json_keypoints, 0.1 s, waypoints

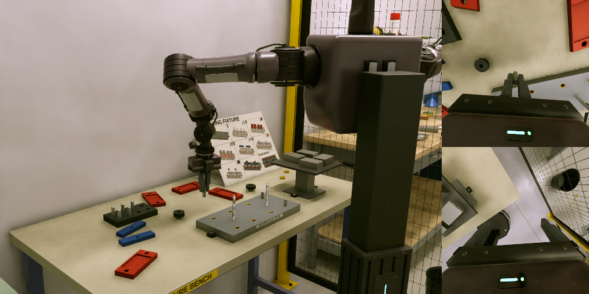R 457 -390 1111, 0 0 -100, 0 -100 0, 110. L 395 366 949, 0 0 -100, 15 -99 0, 10. Base. Camera -1088 799 1500, 92 -31 -25, -31 -95 1
{"right": {"points": [456.8, -390.5, 1231.2, 456.9, -325.2, 1111.4, 456.7, -455.2, 1111.1]}, "left": {"points": [394.3, 365.6, 1069.0, 396.9, 351.0, 948.9, 392.2, 381.1, 949.0]}, "base": [0.0, 0.0, 0.000]}

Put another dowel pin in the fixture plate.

{"right": {"points": [456.7, -390.1, 1231.6, 457.0, -325.0, 1111.7, 457.5, -455.0, 1111.5]}, "left": {"points": [387.7, 311.6, 1066.4, 388.9, 301.1, 946.4, 385.8, 321.3, 946.4]}, "base": [-0.1, 0.0, 0.000]}
